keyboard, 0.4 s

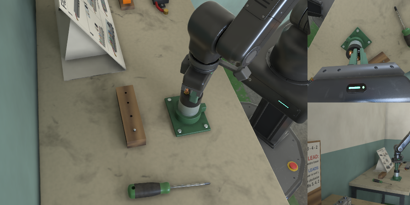R 128 611 457, 0 100 0, -46 0 -89, 8. Camera 731, 3 82 58, 100 -4 0

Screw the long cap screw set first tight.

> e51 x8
